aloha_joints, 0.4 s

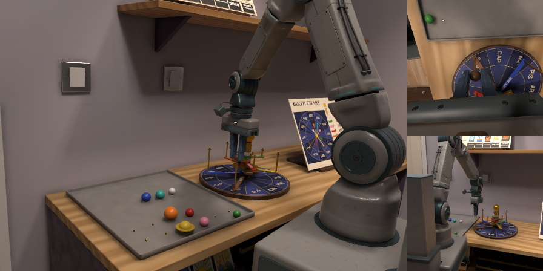R joints 2 20 -17 121 10 40 69, 459 -119 135, 0 1 -100, 100 -7 0, 20. Torso joints 508. Base. Camera -127 722 423, 64 -74 -22, -75 -66 6
[0.041, 0.356, -0.295, 2.105, 0.167, 0.703, 1.199, 0.18, 0.508, 0.000, 0.000, 0.000]

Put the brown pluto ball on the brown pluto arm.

[0.041, 0.355, -0.296, 2.108, 0.167, 0.699, 1.199, 0.39, 0.507, 0.000, 0.000, 0.000]
